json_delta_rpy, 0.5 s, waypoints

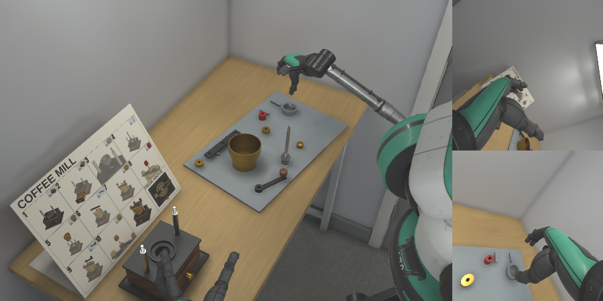R 270 -771 176, 13 -26 -96, 33 -90 28, 70, tips 15 4 125, 24 89 126, 7 89 126, -10 40 66, -22 39 60. L 498 56 396, -4 -98 17, -99 6 12, 96, tips 15 12 123, 21 -106 124, 4 -106 125, -13 -107 122, -28 -104 102. Base. Camera 448 534 1096, 1 -73 -69, -100 -1 0

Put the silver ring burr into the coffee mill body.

{"right": {"position": {"x": -30.3, "y": -46.3, "z": -72.0}, "rotation": {"roll": 11.3, "pitch": 4.2, "yaw": -16.2}, "thumb": {"thumb_x": 0.1, "thumb_y": -0.3, "thumb_z": 0.0}, "index": {"index_x": 0.0, "index_y": -0.2, "index_z": 0.0}, "middle": {"middle_x": -0.3, "middle_y": 0.7, "middle_z": 0.1}, "ring": {"ring_x": -0.5, "ring_y": 0.0, "ring_z": 0.0}, "little": {"little_x": 0.2, "little_y": -0.4, "little_z": -0.2}}, "base": {"forward": -0.1, "left": 0.0, "turn_left": 0.0}}
